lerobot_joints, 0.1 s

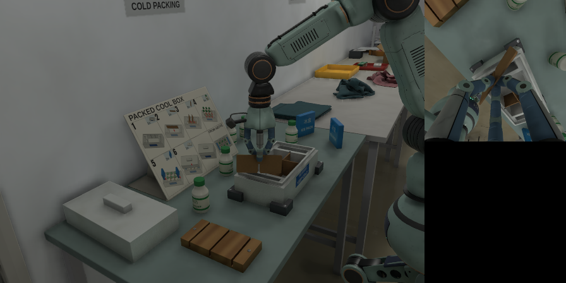R joints -34 8 103 -7 59 98, 365 238 162, 0 0 -100, 48 -88 0, 1, tips 0 -9 147, 7 5 146, -6 5 146. Torso joints 147. Base. Camera -36 1012 566, 55 -75 -38, -82 -57 -6
{"j1.pos": -33.8, "j2.pos": 8.0, "j3.pos": 103.2, "j4.pos": -7.2, "j5.pos": 59.2, "j6.pos": 98.3, "grip.pos": 1, "thumb_x.pos": 0.0, "thumb_y.pos": -8.8, "thumb_z.pos": 146.9, "index_x.pos": 6.8, "index_y.pos": 5.2, "index_z.pos": 146.3, "middle_x.pos": -6.3, "middle_y.pos": 5.2, "middle_z.pos": 146.4, "t1.pos": 146.9, "forward.pos": 0.0, "left.pos": 0.0, "turn_left.pos": 0.0}

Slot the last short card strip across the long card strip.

{"j1.pos": -29.0, "j2.pos": 4.8, "j3.pos": 106.9, "j4.pos": -6.6, "j5.pos": 58.3, "j6.pos": 102.4, "grip.pos": 0, "thumb_x.pos": 0.0, "thumb_y.pos": 3.5, "thumb_z.pos": 140.3, "index_x.pos": -6.1, "index_y.pos": -3.8, "index_z.pos": 137.4, "middle_x.pos": 6.5, "middle_y.pos": -3.9, "middle_z.pos": 137.5, "t1.pos": 146.9, "forward.pos": 0.0, "left.pos": 0.0, "turn_left.pos": 0.0}
